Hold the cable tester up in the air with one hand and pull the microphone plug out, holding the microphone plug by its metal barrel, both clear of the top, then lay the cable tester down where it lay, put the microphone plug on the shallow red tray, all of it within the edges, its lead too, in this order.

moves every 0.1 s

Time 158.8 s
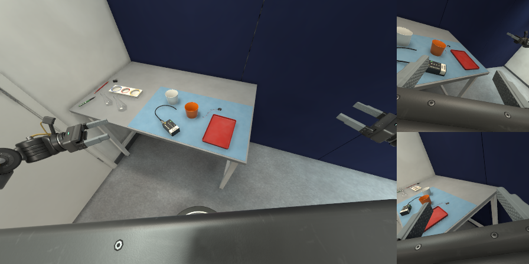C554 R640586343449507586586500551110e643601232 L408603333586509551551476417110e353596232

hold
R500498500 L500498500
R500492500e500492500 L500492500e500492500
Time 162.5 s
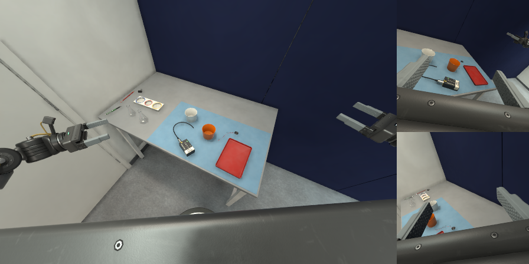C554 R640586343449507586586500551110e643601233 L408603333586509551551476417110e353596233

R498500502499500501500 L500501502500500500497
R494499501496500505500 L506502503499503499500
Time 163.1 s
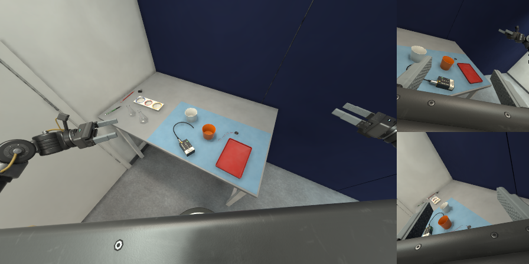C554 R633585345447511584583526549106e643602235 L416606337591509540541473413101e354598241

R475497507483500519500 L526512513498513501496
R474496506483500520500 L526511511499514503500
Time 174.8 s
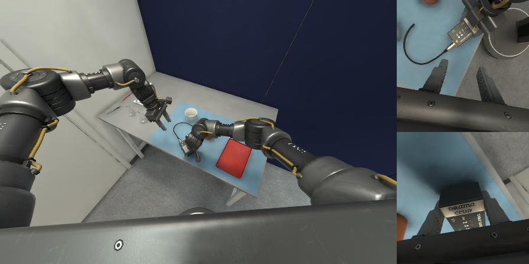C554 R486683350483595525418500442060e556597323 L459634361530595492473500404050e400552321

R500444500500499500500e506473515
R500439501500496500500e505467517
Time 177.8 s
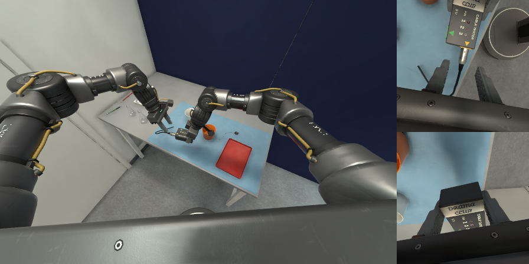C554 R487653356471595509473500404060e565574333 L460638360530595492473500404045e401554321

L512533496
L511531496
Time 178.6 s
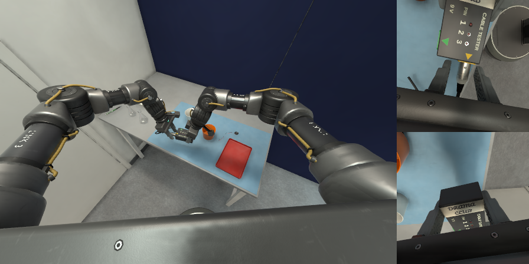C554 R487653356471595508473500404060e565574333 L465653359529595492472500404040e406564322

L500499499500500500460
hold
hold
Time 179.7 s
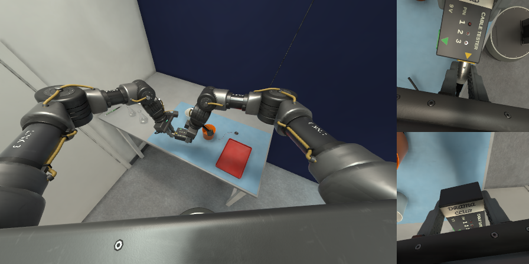C554 R486653356470595509473500404060e563574333 L463653359531595491472500404018e405564322

L466501510
L472499508
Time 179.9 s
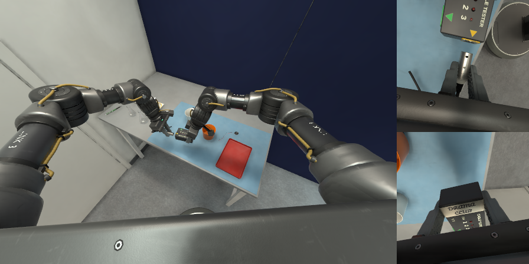C554 R487653356470595508473500404060e565574333 L456653361530595492472500404018e403563321

L483499504500500500500
hold
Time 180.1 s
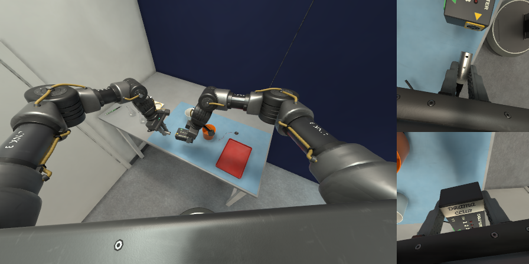C554 R487653356470595508473500404060e565574333 L452653363530595492473500404018e401563320

L499500500
hold
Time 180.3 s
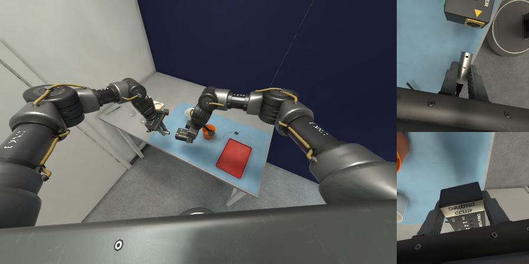C554 R487653356470595508473500404060e565574333 L452653363530595492472500404018e401563320

hold
hold
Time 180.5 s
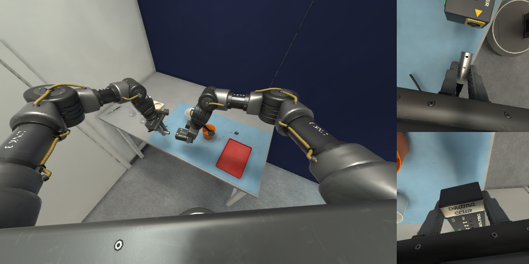C554 R487653356470595508473500404060e565574333 L452653363530595492472500404018e401563320

hold
hold
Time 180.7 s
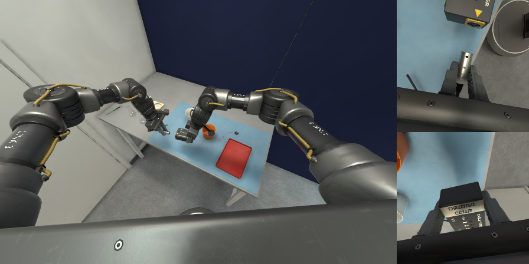C554 R487653356470595508473500404060e565574333 L452653363530595492472500404018e401563320

hold
hold
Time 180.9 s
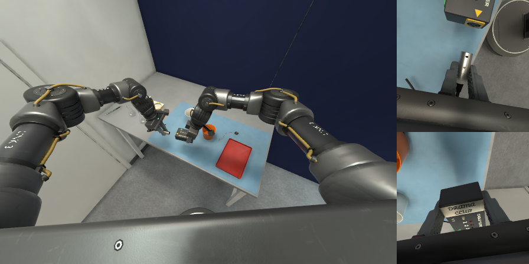C554 R487653356470595508473500404060e565574333 L452653363530595492472500404018e401563320

hold
hold
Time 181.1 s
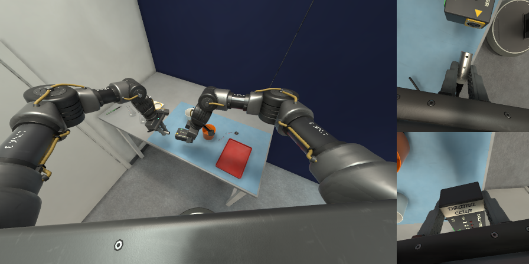C554 R487653356470595508473500404060e565574333 L452653363530595492472500404018e401563320

hold
hold
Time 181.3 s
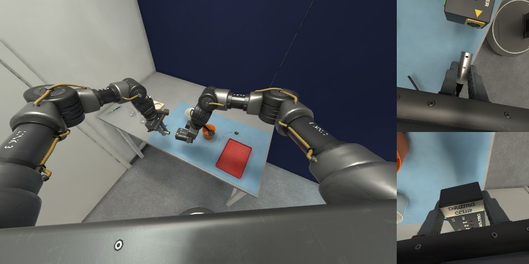C554 R487653356470595508473500404060e565574333 L452653363530595492472500404018e401563320

hold
hold
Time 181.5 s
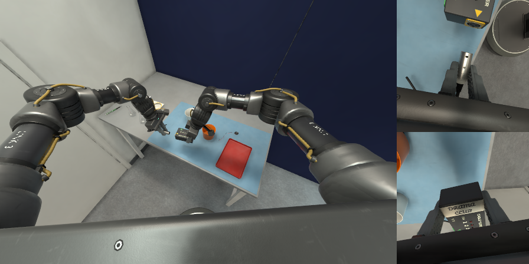C554 R487653356470595508473500404060e565574333 L452653363530595492472500404018e401563320

hold
hold
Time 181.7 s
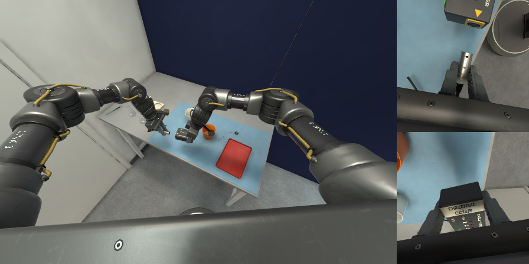C554 R487653356470595508473500404060e565574333 L452653363530595492472500404018e401563320

hold
R499503499500504500500
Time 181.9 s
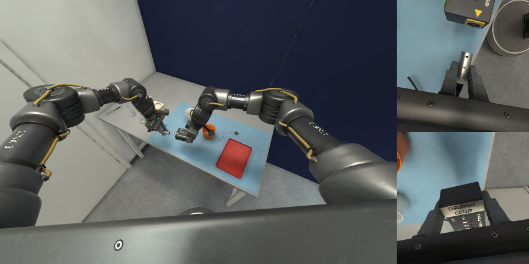C554 R487653356470595508473500404060e565574333 L452653363530595492472500404018e401563320

R499508498500509500500
R498514496500514500500
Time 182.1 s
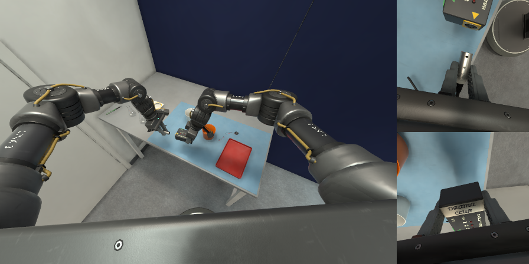C554 R487655355471595510466500406060e564575333 L452653363530595492472500404018e401563320

R498517496500517500500
R497518495500519500500
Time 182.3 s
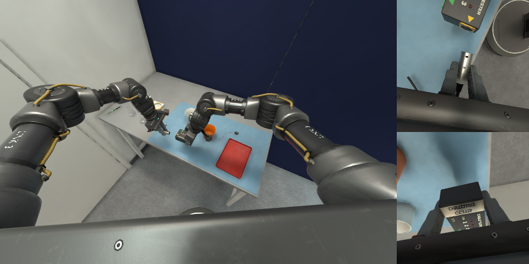C554 R487659355473595514455500411060e563578332 L452653363530595492472500404018e401563320

R498519495500520500500
R497519495501520500500e492516494
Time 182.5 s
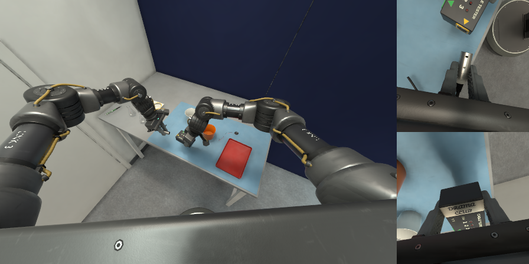C554 R486663354475595517444500417060e562581331 L452653363530595492472500404018e401563320

R498519495501520500500e491515494
R498519495500520501500e490515494
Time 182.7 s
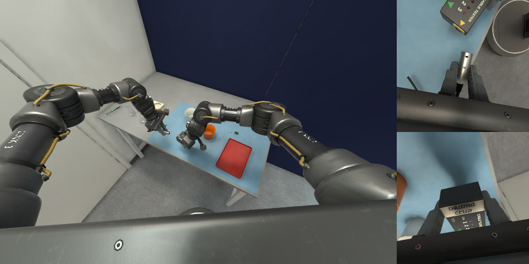C554 R486666353478595521433501426060e560584330 L452653363530595492472500404018e401563320

R498520495500519501500
R498526496500517501500
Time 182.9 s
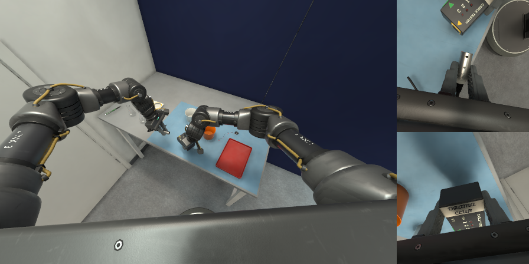C554 R485670352480595523425500434060e559587328 L452653363530595492472500404018e401563320

R498532496500515500500
R499535497500509500500
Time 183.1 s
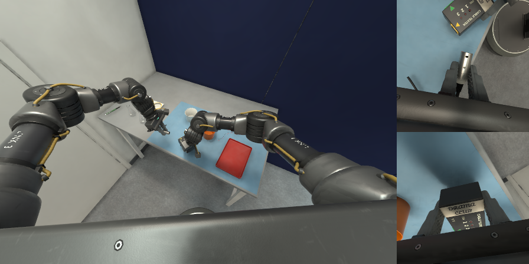C554 R485677351482595524418500442060e556591326 L452653363530595492472500404018e401563320

R499532498501504500500 L501499500500499500500
R501525500 L504496500500495500500
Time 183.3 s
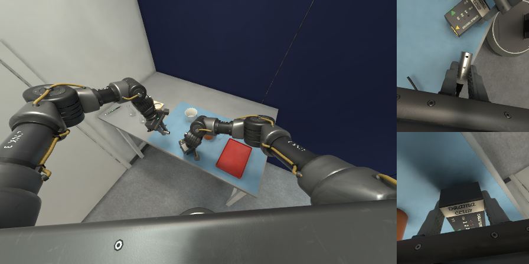C554 R485683351483595525418500443060e555595324 L452653363530595492473500404018e401562320

R501518500501500500522 L508493501500491500500
R500509500 L512489501500486500500
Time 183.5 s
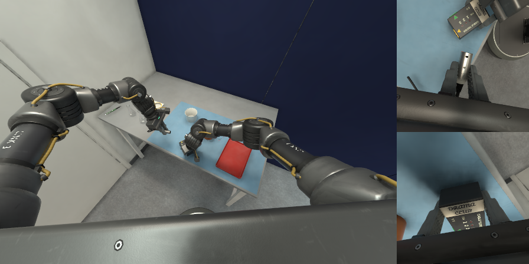C554 R485686351483595525418501443060e554597323 L454651363530595494480500402018e400562320

L514486502500482500500
L515485503500480500500
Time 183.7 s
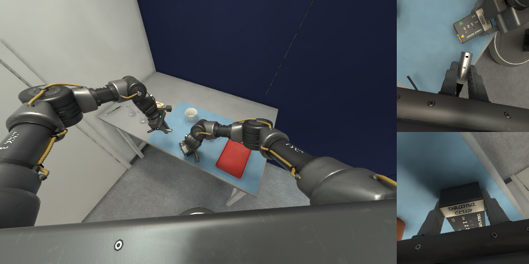C554 R485687351483595526418500443060e554598322 L456649363531595498492500400018e399562320

L515485503500479500500
L516486503500479500500
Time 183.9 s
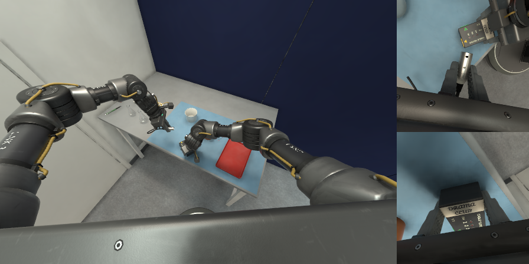C554 R485687351483595526418500443067e554598322 L459646364531595502506500400018e399562320

L516488503500479500500
L516491503500479500500
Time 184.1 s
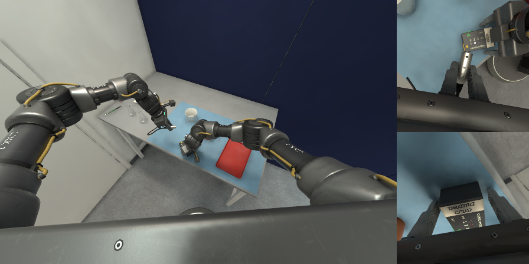C554 R485687351483595526418500443082e554598322 L462644365530595506520500402018e399562320

R501498500 L516494502500479500500
R502488498 L516496503500479500500
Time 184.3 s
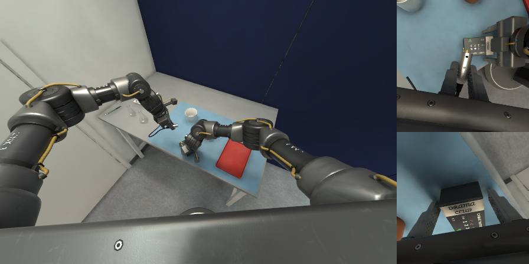C554 R485686351483595526418501443082e554598322 L465643365529595510533500406018e400563320

R504475496e509487508 L516498503500479500500
R509461492e516481512 L516499503501479500500
